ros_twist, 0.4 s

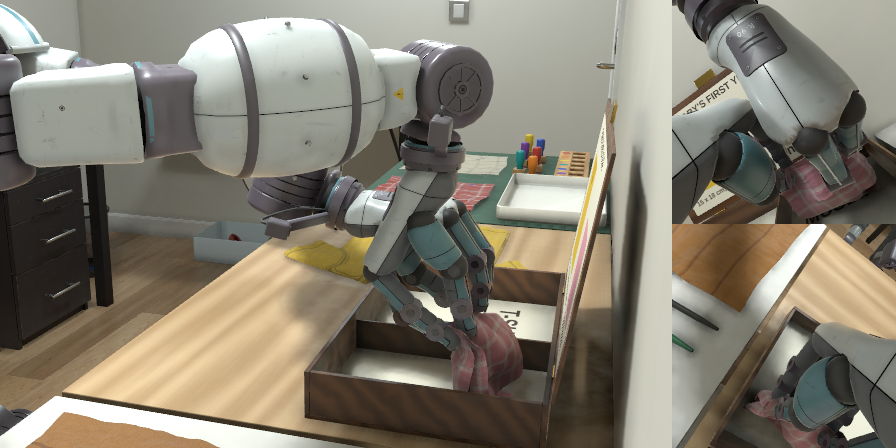R 938 -146 103, 55 -1 -83, -83 0 -55, 0, tips 18 47 153, 30 63 154, 6 64 154. L 942 -66 104, 56 0 -83, -83 0 -56, 0, tips 23 -53 152, 29 -71 153, 5 -61 154. Base. Camera 1055 -945 438, -28 92 -27, 96 29 0

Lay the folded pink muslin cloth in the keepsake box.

right_twist: {linear: {x: -0.043, y: 0.001, z: -0.031}, angular: {x: 0.00, y: 0.04, z: 0.00}}
right_gripper: {position: 0.000}
right_thumb: {thumb_x: 0.000, thumb_y: 0.000, thumb_z: 0.000}
right_index: {index_x: 0.000, index_y: 0.000, index_z: 0.000}
right_middle: {middle_x: 0.000, middle_y: 0.000, middle_z: 0.000}
left_twist: {linear: {x: -0.041, y: 0.000, z: -0.029}, angular: {x: 0.00, y: 0.03, z: -0.01}}
left_gripper: {position: 0.000}
left_thumb: {thumb_x: 0.000, thumb_y: 0.000, thumb_z: 0.000}
left_index: {index_x: 0.000, index_y: 0.000, index_z: 0.000}
left_middle: {middle_x: 0.000, middle_y: 0.000, middle_z: 0.000}
cmd_vel: {linear: {x: 0.000, y: 0.000}, angular: {z: 0.000}}
